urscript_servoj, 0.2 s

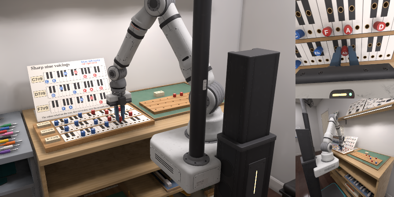R joints -30 25 123 0 32 28, 430 214 50, -1 0 -100, 3 -100 0, 17. Torso joints 495. Base. Camera -757 701 586, 83 -45 -33, -48 -88 -2
servoj([-0.5231, 0.4421, 2.1549, 0.0043, 0.5535, 0.4904])
rq_move(215)
set_torso([0.495])
set_base([0.000, 0.000, 0.0000])

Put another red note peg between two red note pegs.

servoj([-0.5228, 0.4578, 2.1573, 0.0043, 0.5350, 0.4900])
rq_move(254)
set_base([0.000, 0.000, -0.0006])
